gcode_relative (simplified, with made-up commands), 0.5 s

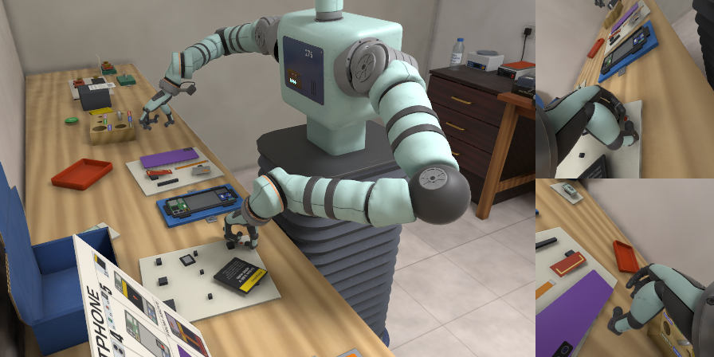R 388 -330 100, 0 0 -100, 100 0 0, 25, tips 13 13 91, 14 64 92, 5 37 62. L 345 185 3, 0 0 -100, -50 86 0, 9, tips 15 -24 90, 15 -54 91, 5 -37 62. Base. Camera 625 878 585, -39 -78 -49, -89 45 -1

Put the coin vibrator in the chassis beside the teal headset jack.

T1 G91 G1 X0.2 Y-0.4 Z-0.2 A0.0 B0.0 C0.0 S24.6
T2 G91 G1 X0.1 Y-0.4 Z0.0 A0.0 B0.0 C0.0 S1.1
T2 M100 (thumb) 0.6 -5.6 -0.3
T2 M100 (index) 1.0 5.0 0.0
